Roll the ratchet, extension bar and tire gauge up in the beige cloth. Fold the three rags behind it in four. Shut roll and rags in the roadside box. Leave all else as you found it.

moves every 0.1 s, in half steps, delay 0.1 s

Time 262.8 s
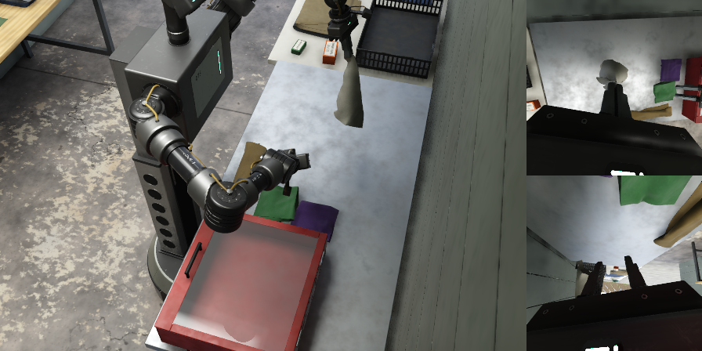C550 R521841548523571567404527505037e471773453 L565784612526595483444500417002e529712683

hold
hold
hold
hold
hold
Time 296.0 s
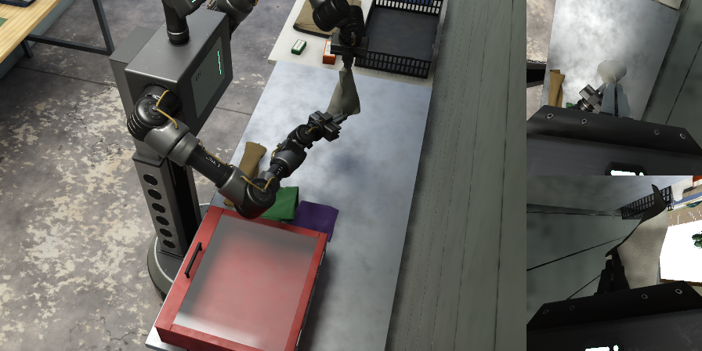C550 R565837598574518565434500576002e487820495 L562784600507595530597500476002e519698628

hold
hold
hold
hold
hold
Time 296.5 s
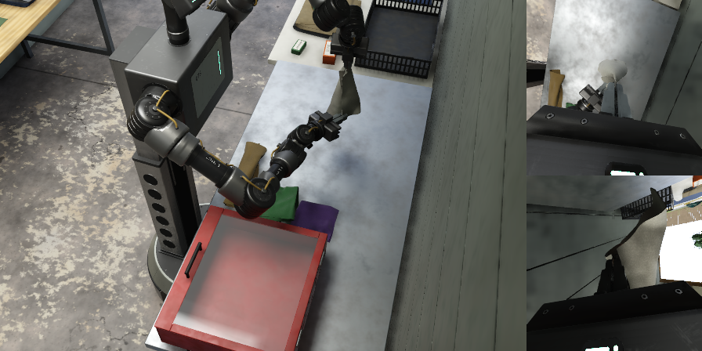C550 R565837598574517565434500576002e487820495 L562784600507595530597500476002e519698628

hold
hold
hold
R498498498 L500500500500502500500
R495498490498496504500 L500500500500508500500
R494496479493492507500 L500500500498514500500
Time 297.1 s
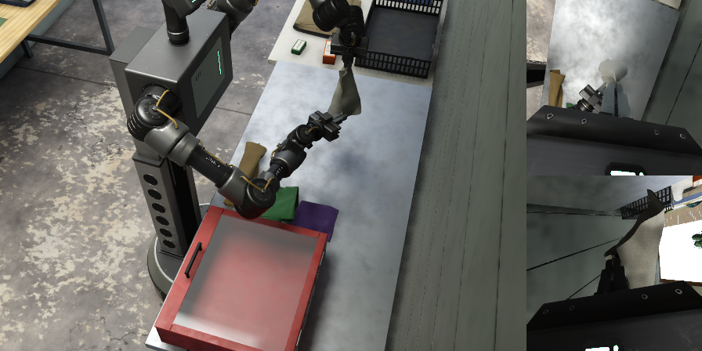C550 R565837598574518565434500575002e487820495 L562784600507595530597500475002e519698628

R491494471489490511500 L500500500498516500500
R489494471489488513500 L498500500498518500500e506500519
R489494469487488513500 L500500502498522502500e514504523
R489492467485486513500 L500502502498524502500
R489490465485486515500 L500504502498524502500
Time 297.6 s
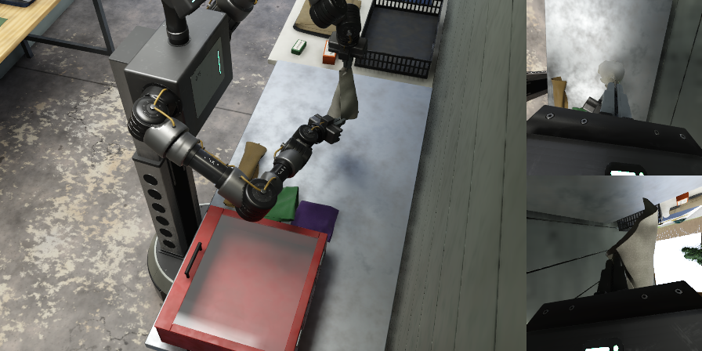C550 R562835590565531569427500569002e488810486 L562784600512596527591500459002e520698632

R487488463483486515500 L500504502498526502500
R485486461481484514500e512424473 L500504500498526502500e510504525
R485486461481484514500e512422477 L500506500496528502500
R487484461480486516500 L502508502496530502500e513508529
R485484463478486516500 L502510502498530502500
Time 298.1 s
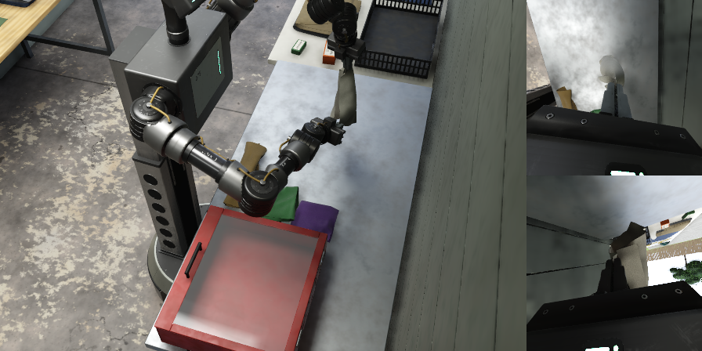C550 R558832580551550570419500559002e491792478 L563785600516596521579500438002e522698638

R485482461477486514500 L500512502498530502500
R485484461477486514500 L498512500498532502500e514508527
R485482461475486514500 L498512500498534502500e519516532
R487480465475486514500 L500514502498532502500
R489480467475488514500 L502518502498532504500
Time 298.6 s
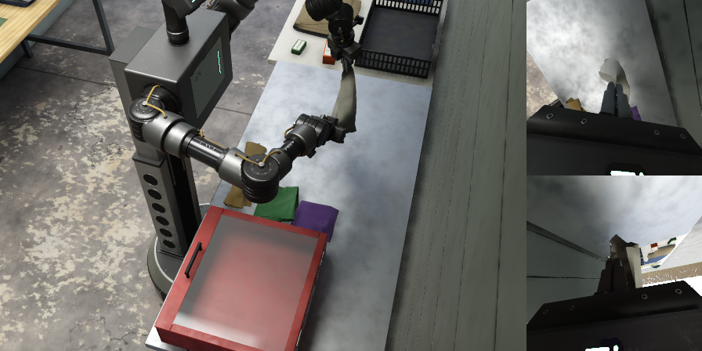C550 R554828569535570563413500549002e493774476 L563788600519597514557500418002e525700645

R487480469475488514500 L502518502498532504500
R487480467473490514500 L500520502498534504500e518518526
R487480469473490512500 L500520500498534502500e524524528
R488480473475492510500 L500522502498532504500e522524524
R490480475475492510500 L500524502500532504500
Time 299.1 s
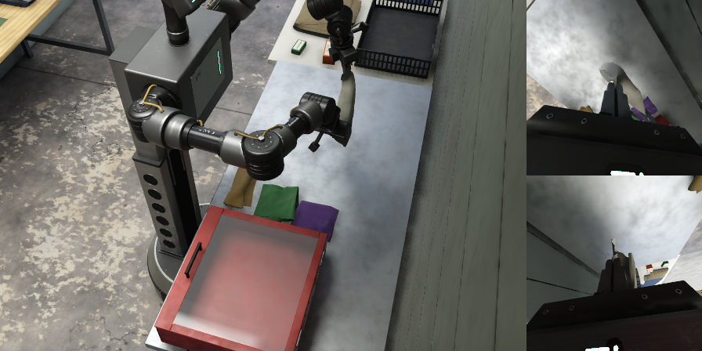C550 R551822561521586547408500540002e495757481 L563794601520598506531500405002e530705652

R490480475475492512500 L500524500500532504500
R490480477475494510500 L500524500500532502500
R490482481475496508500 L500524500498530502500e518524520
R491482485477496508500 L500524502498528502500e524532522
R493482487477496508500 L500526502500528504500
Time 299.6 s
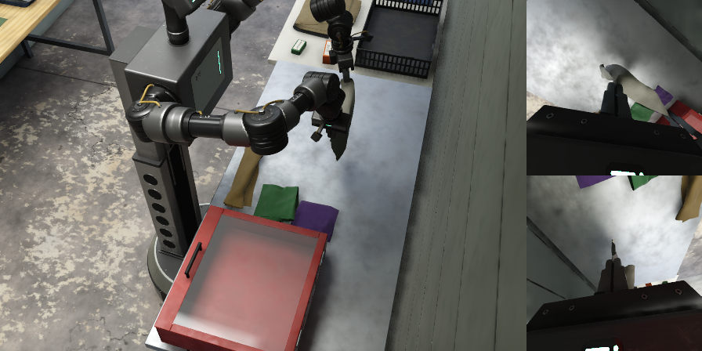C550 R548817555511595528407500536002e497744491 L563800601518598500503500400002e534710656

R495484488477496508500 L502526502500526504500
R493486489479496508500 L500524500500524502500
R493486489481498506500e500460550 L498522500500524502500
R495486492483498507500e495458552 L498522500502522502500
R497486494484498505500e496464550 L500522500500520502500
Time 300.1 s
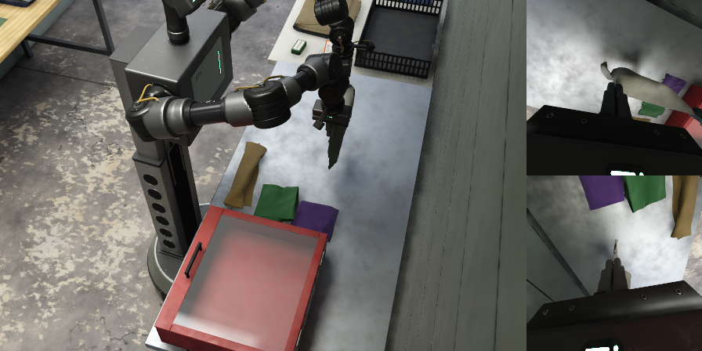C550 R547813552503599510406500533002e498734503 L563807601515599497480500402002e538715659

R498488498486500505500e498474546 L500520502500518502500
R498490498488500503500e498478540 L500516502500516502500
R498496498492500503500e498486526 L500510500
R498498498 L500504498500504500500
hold
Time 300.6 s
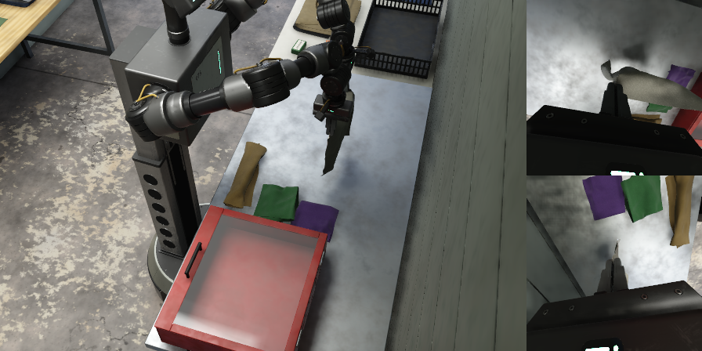C550 R546811552499600500406499533002e497728514 L563811602513599495468500405002e539718660

hold
hold
hold
hold
hold
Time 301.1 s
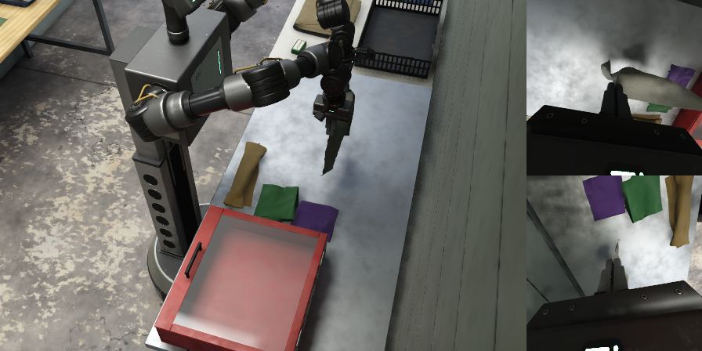C550 R546811551499600500406500533002e498727515 L563811601513599495467500406002e539718660

hold
hold
hold
hold
hold
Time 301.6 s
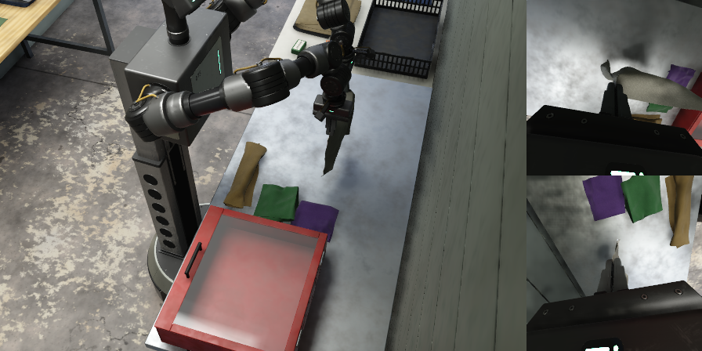C550 R546811551499600500406500533002e498727514 L563811601513599495467500406002e539718660

hold
L500498500500498500500
L500498500500492502500
L500500502501486506500
L500502502501478508500
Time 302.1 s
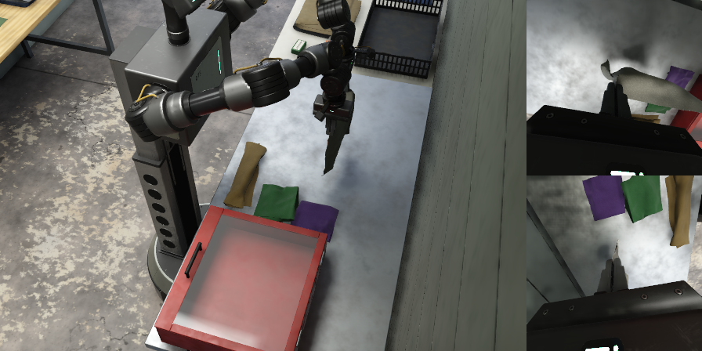C550 R546811551500600500406500533002e498727514 L563811602512599496471499404002e539718660

L500500500501472510500
L500500500501470512500
L500500502501468512500
L500500502501468512500
L500498500501470512500
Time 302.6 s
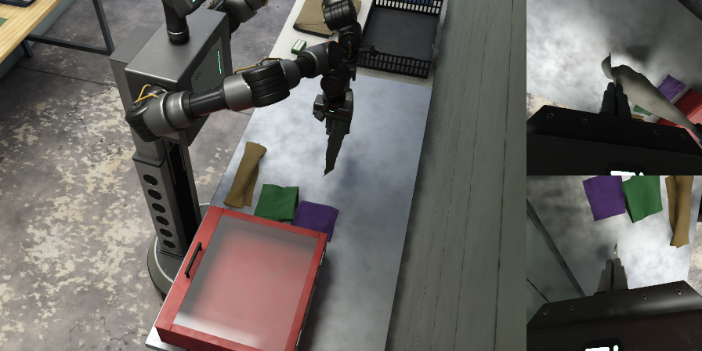C550 R546811551500600500406500533002e498727514 L564811602503600499497499400002e541720658

L500500500501470512500
L498500500501472510500
L498500500499478508500
L500498500500486504500
L500500502500492502500
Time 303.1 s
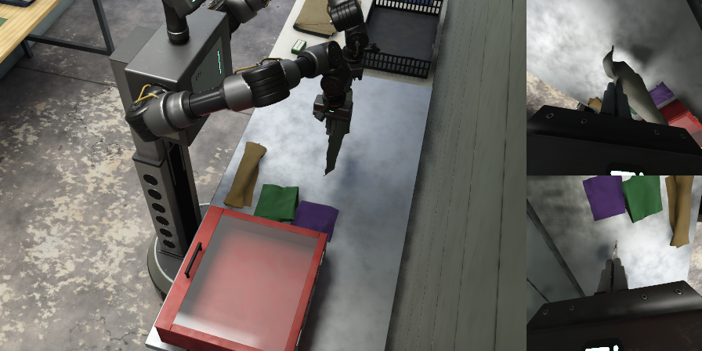C550 R546811551499600500406500533002e498727514 L563811602494600498520500402002e542722657

hold
hold
hold
hold
hold
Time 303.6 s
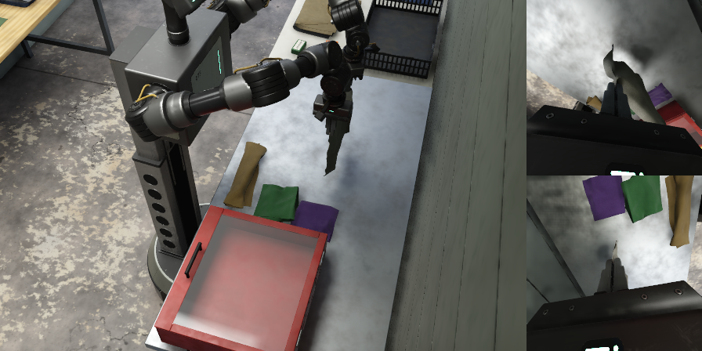C550 R546811551499600500406500533002e498727514 L563811602493600498523500403002e543723658

hold
hold
hold
hold
hold
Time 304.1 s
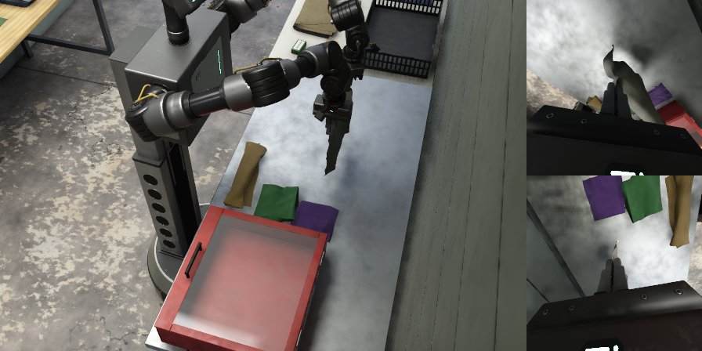C550 R546811551499600500406500533002e498727514 L563811602493600498523500403002e543723658

hold
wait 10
R430500524502498502500e484480475 L430498522502500504500e487488535
R359500548503500506500e474468456 L357498546503500508500e478484568
R320496558503500510500e478478458 L322496559503500510500e477488576
R341500552503500512500e492494475 L345500555503500512500e485496555
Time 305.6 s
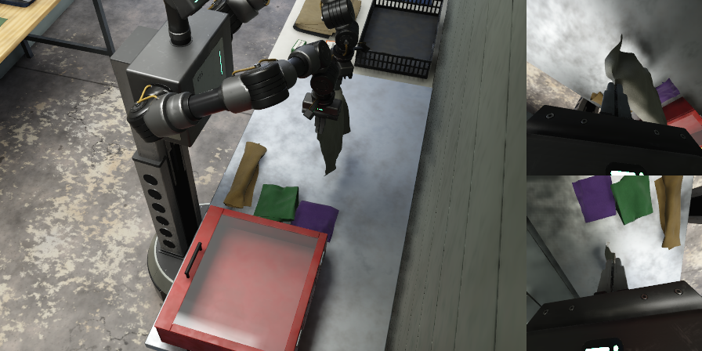C550 R534812556498600501406498533002e495724510 L551812606491600499522502403002e540721664

R473532508501500506500e512524495 L475532510502500504500e512520503
R614582464500500498500e537566511 L612580462498500496500e543554450
R678668441499500494500 L678668439499498494500e570610416
R668730440497500490500 L672730443497498492500e574654408
R620692456495500488500 L622694463497500488500e554650438
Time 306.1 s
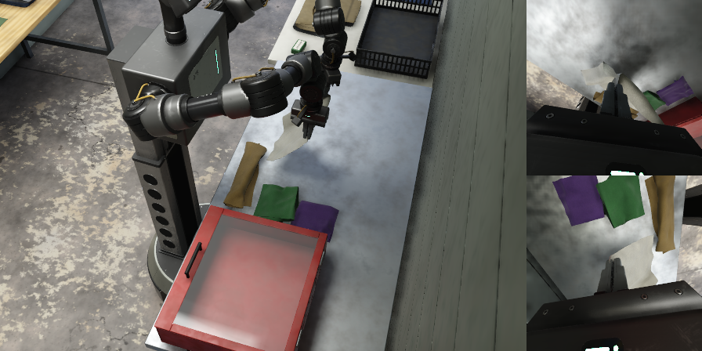C550 R534828556496600502406496533002e501736510 L551828606489599499522502403002e547732661

R577610473495498486500 L578612479495500484500
R548548484495498486500 L547548486495500486500
R533526487497500490500 L535526487497500490500
R537516485499500492500e504536518 L538516483499500494500e504530478
R546520484499500494500e505536514 L546518484499500494500e503532488
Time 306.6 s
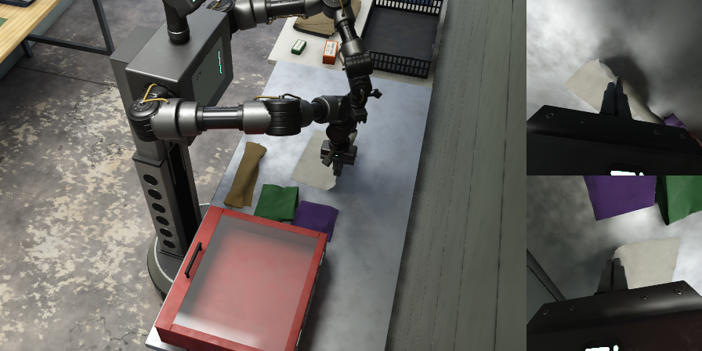C550 R556858548504600498406504533002e507760518 L573858599497600497522497403002e554756649

R545518486498500496500e503534514 L545518486
R537512489498500496500 L537512489498500496500
R523504494 L523502492
R514498495 L512498495
L506500497
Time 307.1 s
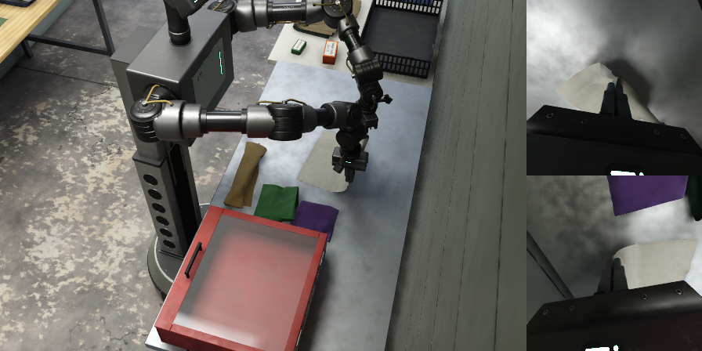C550 R566862545507600498406508533002e508767522 L583862595501600496522496403002e555761645

R504502498
hold
hold
hold
hold
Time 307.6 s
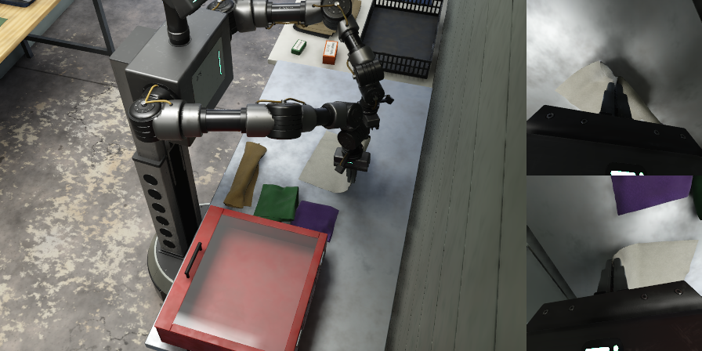C550 R567862544508600497406508533002e508768523 L584862595501600496522496403002e555762644

hold
hold
R490502505499500494500 L493500505502506496500
R475502514499502488500 L481500512503514492500
R460502523500504482500 L468500519505520488500
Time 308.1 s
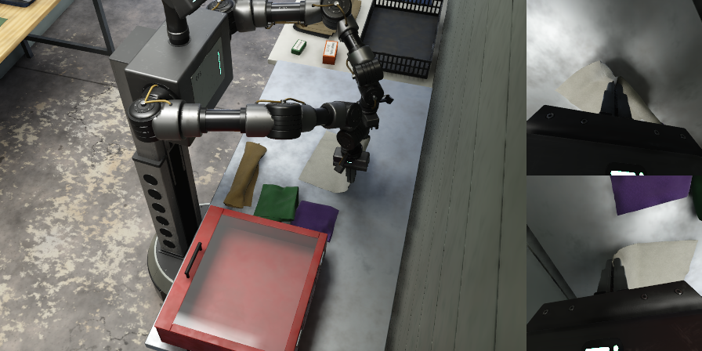C550 R566862545509600497406510533002e508768522 L584862595502600496520496402002e555761644

R451502528500504478500 L460500523505526486500
R447502529500504476500 L456504526505528484500e499494530
R447506531500506476500 L453510528506528482500e501510538
R449514532500506478500 L456516526502526480500
R451524530498506478500 L458522526500524480500
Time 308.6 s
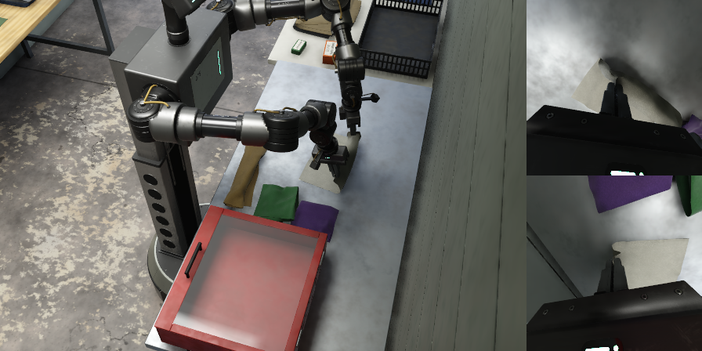C550 R554863552529596496411528537002e507765510 L574863601515599499497499400002e555760652

R452530526498506480500e504522520 L456528526498522480500
R452532526498508478500 L456532526498522480500e498546540
R454532524498508478500e505540535 L458534522496522482500
R456534526498508480500e501564532 L464534523496522482500
R456540524498508480500e498572540 L464538523495522484500e492552543
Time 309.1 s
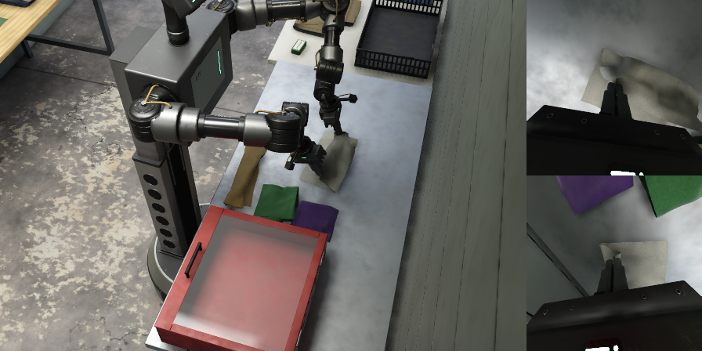C550 R541870559547588492421546542002e508772515 L562870608532594492477500403002e554769662

R458536522498508478500 L464536519493522483500e483566559
R460536521498506480500 L464536517493520485500e478568564
R464532519498506482500 L468536519495516488500
R473526514499504486500 L475530514495512490500
R481518506499502490500 L481522508497508494500
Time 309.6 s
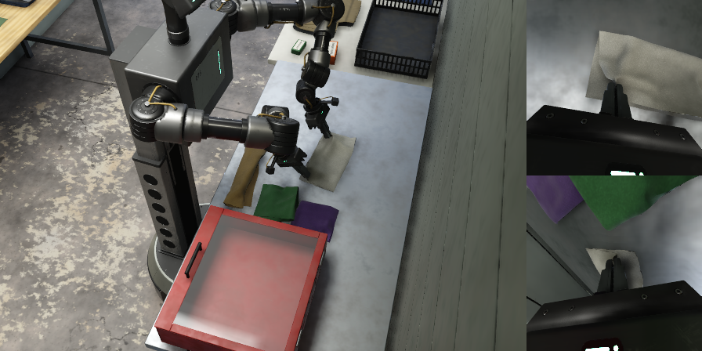C550 R531880565561578487434559545002e507788529 L553880614542589481459500409002e551784675

R492510501 L492510503498504496500
hold
hold
hold
hold
hold
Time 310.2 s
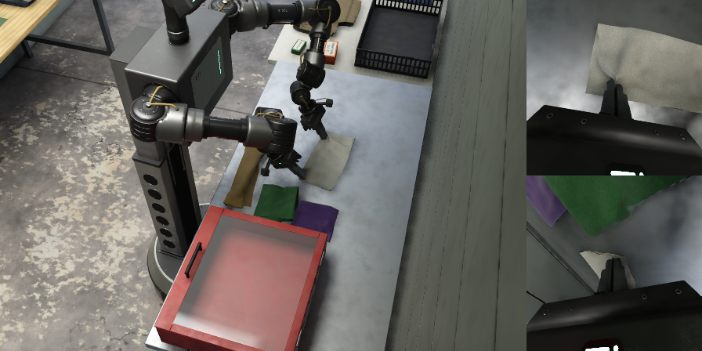C550 R529882566564575486437562546002e505792533 L551883615545587478456500410002e548788680

R496500500 L500504500
R494500499500500498510 L500506502500500500510
R492500499500500498507 L501504506
R494498499500500500512 L503502510500500500520
R496496500 L505502510
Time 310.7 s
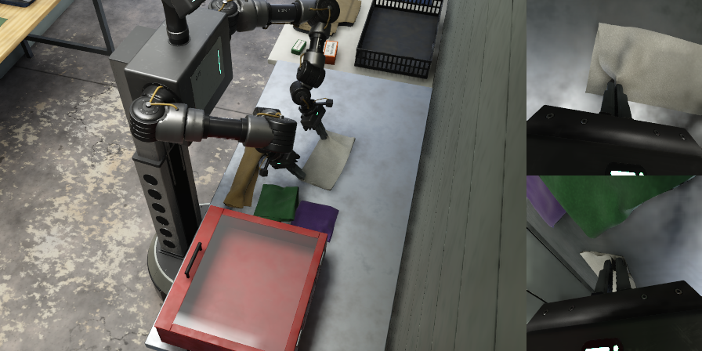C550 R527882566565575486437563546008e505793534 L551883616545587478456500410002e548789681

R496496500 L505502510500500500530
R494498497 L505502510
R493498493e501490510 L505502512500500500538
R487498487e503484512 L505502510
R483494484e503480516 L503500508
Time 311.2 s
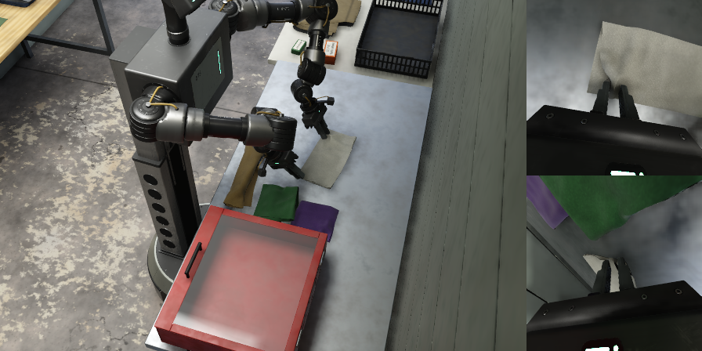C550 R526881565565575486437563546014e506792534 L553884618545587478457500410025e546788685

R480490478e505472516 L501498506
R480486476e505470514
R488482481501498506500e507466487 L500492500502502502500
R495480490505494514505 L500486500
R499468486510492521500 L500478498502500504500
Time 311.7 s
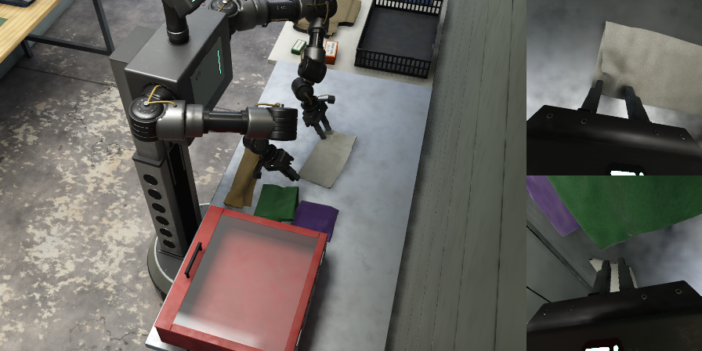C550 R521878560562577488434560545014e507785536 L553883620544587478456500410040e546787687

R502456478512488525509 L500476498503498506503
R503446470510484527500 L500474496505500508500
R499442464508482527504 L501476494505500510500
R496438455506478525500 L501478488507500513500
R495436443504476524503e459432376 L500482482509500515504
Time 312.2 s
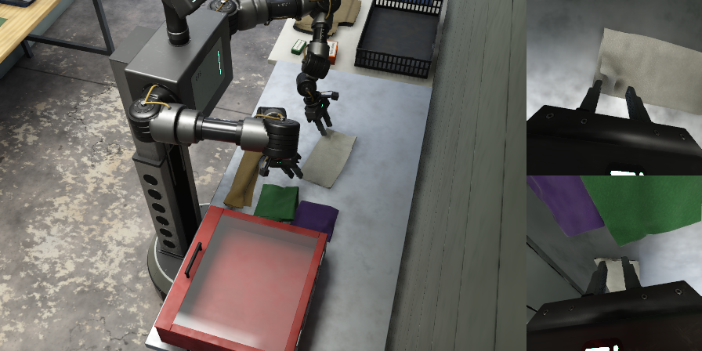C550 R521866553544590501418540540027e506769508 L553876619538591481456500410043e548781683

R494436431504478522500e448432381 L500482474509500515500
R493438425504480522504 L501484468507500515500
R487442421502480522500 L501488464507500515500
R483446420502480520503 L501492464507500515504
R479452418502482518500 L499496464509500515500
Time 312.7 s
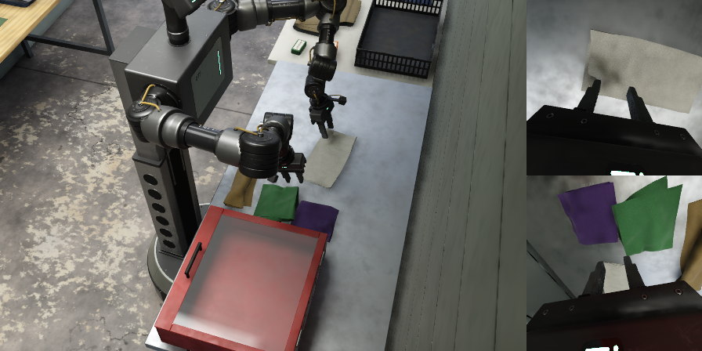C550 R519850534525596510405522523037e492753478 L554873611525596487456500410051e553774671

R475456416503486514503e428464425 L499500462509498517500e511486441
R472460413503490512500e426468431 L498502458509498517500
R470464411503492510500e423474437 L498504456507498515500
R470470411501492508500 L496506455507500515500
R472472411501492508504 L496508455507500515503
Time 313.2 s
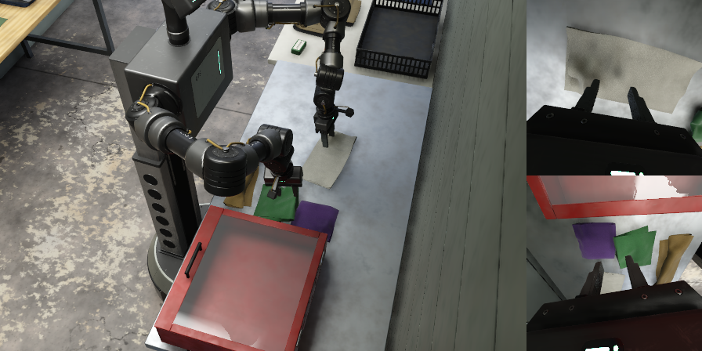C550 R511839512512598515401510513040e473744458 L553873600511599495457500410051e555771656

R471476415501494508500 L496510455507498515500
R473480421501496506500 L496512459505498512500
R479486440502496504500 L497510468503500508500
R484492458500496504500 L498506478501500506500
R492496479 L499502490
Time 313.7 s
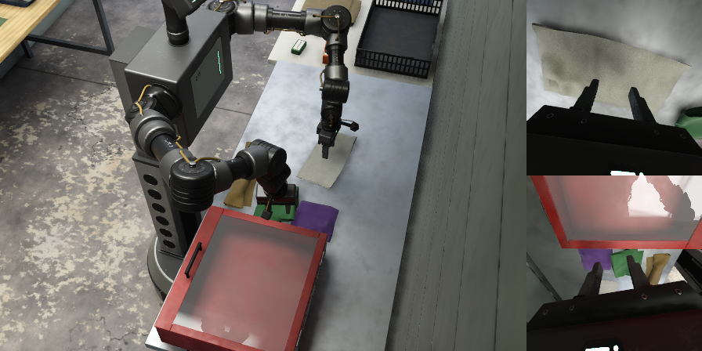C550 R504834492507598517400505508044e455743447 L552876590501600500458500409054e555774642

L500502498500500500500
hold
hold
R497500492 L500506504
R491500485498502500500e490494497 L501514506500502500500
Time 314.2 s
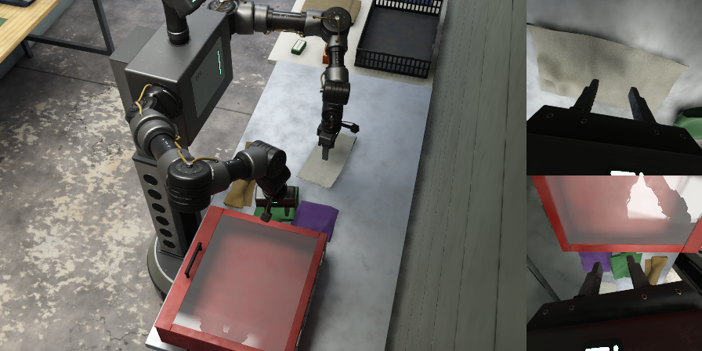C550 R504833491506598516400504507044e453743446 L552876589500600500458500409054e555774640

R488498479496504498500e479490492 L501524510500504500500
R486496477496504496500 L501528512500504500500
R484498473496504498500 L499530510500504500500
R484498473494504497500 L499528506
R484498473494504497500 L500524504
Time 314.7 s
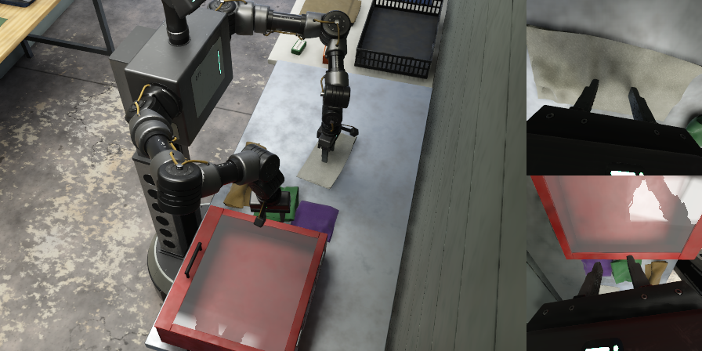C550 R500833484508599513401507510044e448742444 L552883591500600500455500411054e555778642

R484498473496504498500 L502516502500500500494
R485498471496504498500
R484498473494504497500 L500504500500500500490
R486498473494504497500
R486498473496504498500 L500504500500500500494
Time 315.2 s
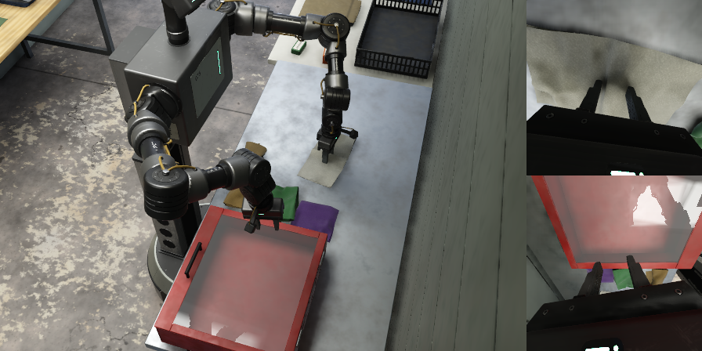C550 R496833477511599508401510514044e441743441 L552885592500600500455500411044e554781641

R486498473496504498500
R486498473496504498500 L498504500500500500495
R486498473494504497500
R486498473494504497500 L500504502500500500494
R486498473496504498500
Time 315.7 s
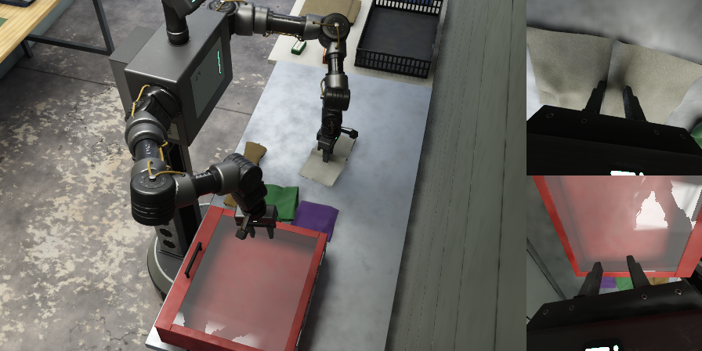C550 R492832470514599504402513517044e433744439 L552885592500600500455500411027e554781641

R484498473496504498500 L500504502500500500495
R484498473494504497500e474500496
R484498473494504497500e472500496 L500504500500500500494
R486498473494504497500e470504493
R486498473496504498500e470508493 L500504500500500500494
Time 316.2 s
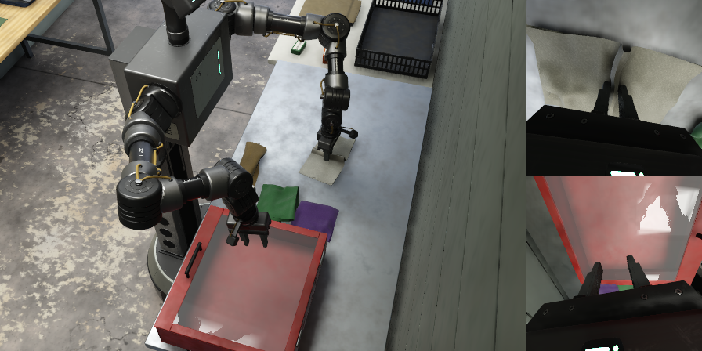C550 R488831462516599499403516520044e426745437 L552885592500600500455500411016e554781641

R486498473496504498500
R486498473494504497500 L500504500500500500497
R486500475494504497500
R488500477496504498500 L500504502500500500495
R492498481498504498500
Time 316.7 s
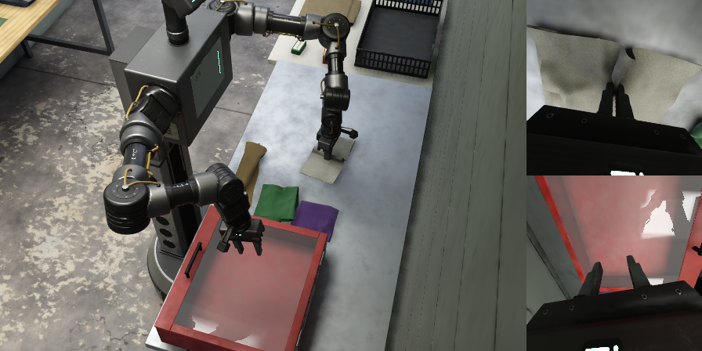C550 R484831455519598495405519523044e418748436 L552885592500600500455500411004e554781641

R495498488498502498500
hold
R500500500
hold
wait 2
L500490500
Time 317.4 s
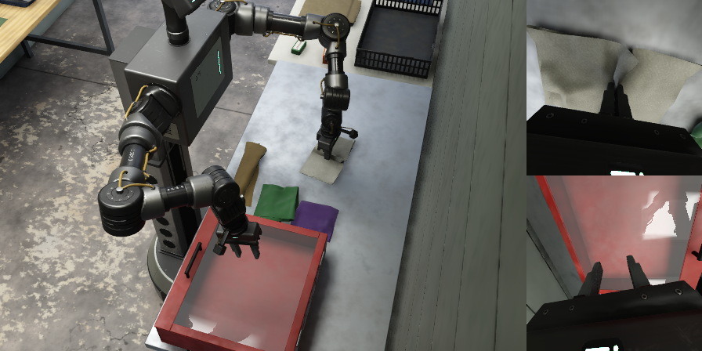C550 R483831453520598493405521523044e415749435 L552885592500600500455500411003e554781641

L500472500
R500498500 L502450498500498500500
L502436496500496502500e504450502
L501432492500492502500
L499432490502488500500
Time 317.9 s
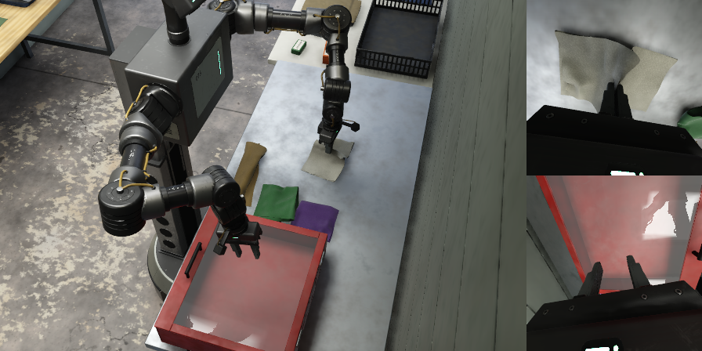C550 R483831453520598493405521523044e415749435 L553874591500600500456500410003e555774643

L499434486502488500500
L502436482500486500500
L502446480498482500500
L500456478498478498500
L500468478496472496500
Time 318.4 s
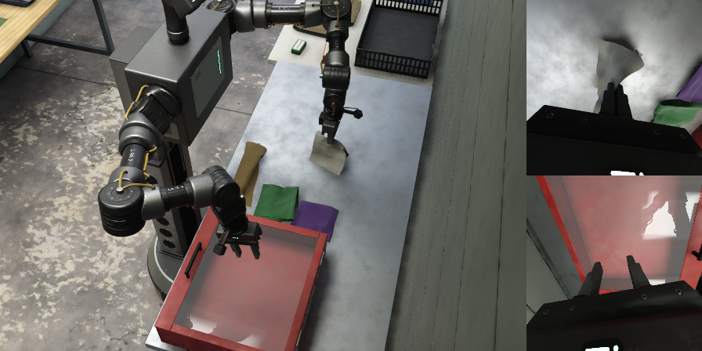C550 R483831453520598493405521523044e415749435 L553858586500600499470499405003e555763642

L500476478496468496500
L500480478496468496500
L500482476495468493500
L498482474495466493500
L496482474495466493500
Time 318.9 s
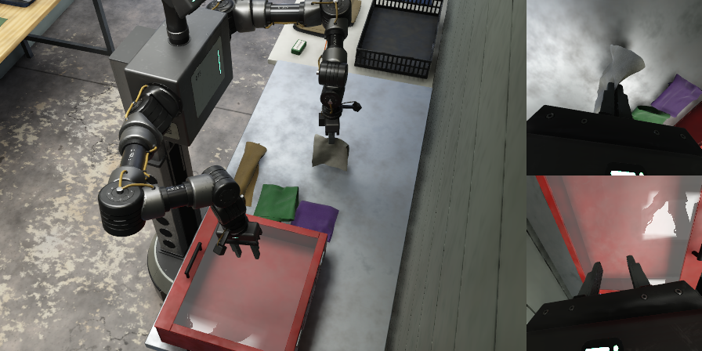C550 R483831453520598493405521523044e415749435 L553852580506600496498496400003e554760639

L496484472495466493500e494486473
L496486472497466494500e493476469
R500500500 L498488472496468496500e491472467
L498488472494468495500e492482471
L498492474495466493500e494494473
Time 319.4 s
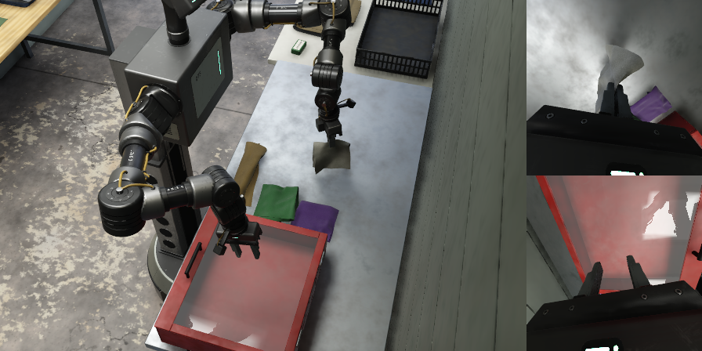C550 R483831453520598493405521523044e415749435 L552848573512599495528491404003e553756632

L498496478495466493500e494500473
L498498478492466495500
L498498478490468495500
L498498478488468495500
L498498480490468497500
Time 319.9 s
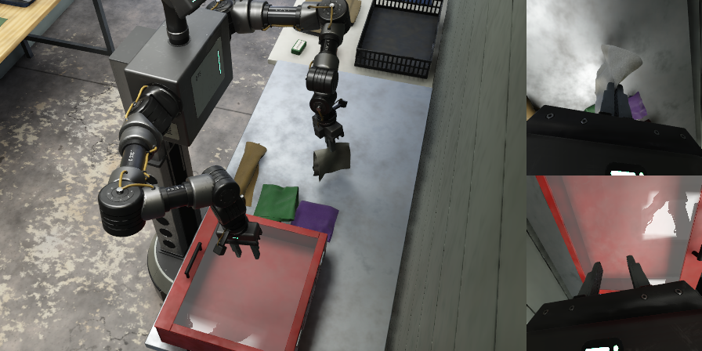C550 R483831453520598493405521523044e415749435 L551847566519598493555483418003e551756626

L500498480490468497500e494496479
L500498480488468495500e490484475
L498498480488468495500e492486479
L498498482488468497500e494498481
L500498482490468497500
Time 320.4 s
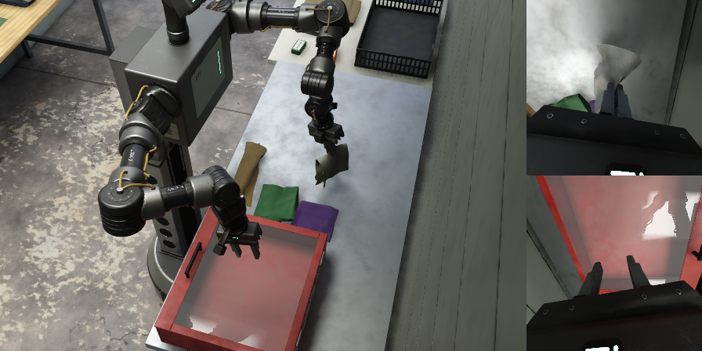C550 R483831453520598493405521523044e415749435 L551847561525596489575474440003e550754621

L500500482490468495500
L499500484490470495500e490494475
L499498486490472497500e488480477
L499498488492478497500
L499498492496486498500
